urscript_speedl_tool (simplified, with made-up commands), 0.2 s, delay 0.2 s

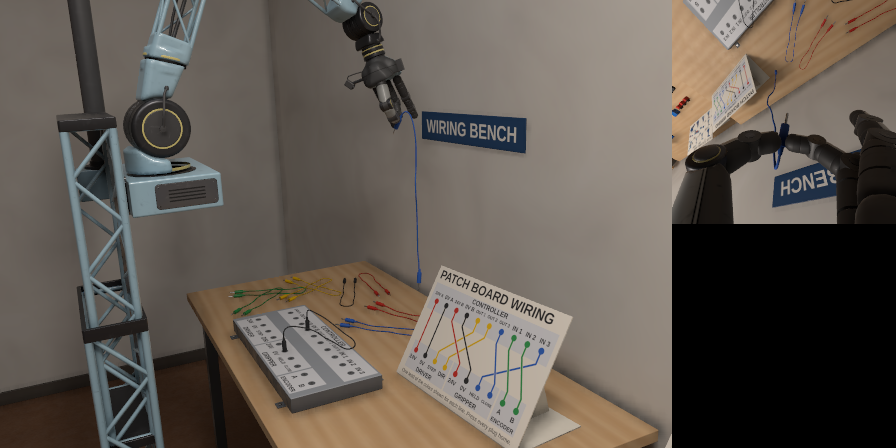R 160 135 1668, 30 95 -9, 28 0 96, 4, tips 0 -16 159, 30 94 177, 0 12 159, -30 108 170. Base. Camera 765, -1 24 97, 100 5 0

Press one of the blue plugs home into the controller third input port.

speedl(in_tool([0.000, 0.001, -0.002, 0.01, 0.00, 0.01]), a=5)
rq_move(255)
set_thumb([0.000, -0.027, 0.018])
set_index([0.000, -0.009, 0.003])
set_middle([0.000, 0.038, 0.030])
set_ring([0.000, -0.014, 0.007])
set_base([0.000, 0.000, 0.00])
